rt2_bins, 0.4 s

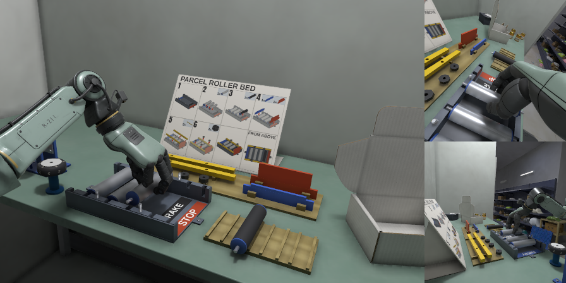R 583 -47 891, 23 6 -97, 11 -99 -3, 29, tips 20 31 148, 30 79 150, 8 79 150, -14 52 67. Camera 15 -529 1283, 81 46 -35, 51 -86 6

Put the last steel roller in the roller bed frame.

0 128 127 115 127 126 130 223 128 128 128 128 128 128 128 128 128 128 128 128
